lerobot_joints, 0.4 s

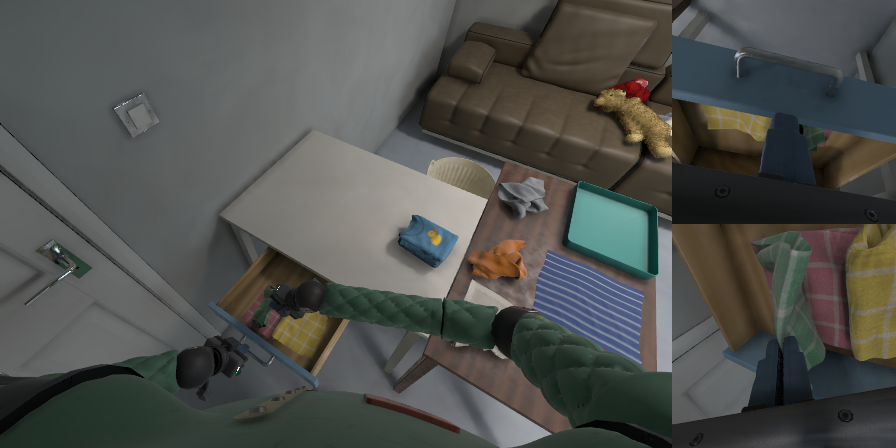R joints 32 18 -89 95 -149 39 105, 467 244 763, 11 64 -76, -34 -69 -64, 3. L joints -15 64 -52 124 -3 -42 52, 322 298 780, 42 -21 -88, 45 89 0, 0. Torso joints 938. Base. Head 6 53. Camera 131 13 1689, 59 6 -80, 10 -100 0
{"right_j1.pos": 32.1, "right_j2.pos": 17.6, "right_j3.pos": -88.5, "right_j4.pos": 94.6, "right_j5.pos": -148.8, "right_j6.pos": 38.9, "right_j7.pos": 105.3, "right_grip.pos": 2, "left_j1.pos": -14.7, "left_j2.pos": 63.8, "left_j3.pos": -52.4, "left_j4.pos": 124.1, "left_j5.pos": -3.3, "left_j6.pos": -42.1, "left_j7.pos": 51.9, "left_grip.pos": 0, "t1.pos": 938.4, "forward.pos": 0.0, "left.pos": 0.0, "turn_left.pos": 0.0, "pan.pos": 5.6, "tilt.pos": 53.3}

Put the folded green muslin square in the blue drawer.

{"right_j1.pos": 33.1, "right_j2.pos": 15.2, "right_j3.pos": -87.6, "right_j4.pos": 95.8, "right_j5.pos": -151.1, "right_j6.pos": 45.9, "right_j7.pos": 108.7, "right_grip.pos": 0, "left_j1.pos": -14.7, "left_j2.pos": 63.8, "left_j3.pos": -52.4, "left_j4.pos": 124.1, "left_j5.pos": -3.3, "left_j6.pos": -42.2, "left_j7.pos": 51.9, "left_grip.pos": 0, "t1.pos": 938.5, "forward.pos": -0.2, "left.pos": 0.1, "turn_left.pos": 0.0, "pan.pos": 5.6, "tilt.pos": 53.3}
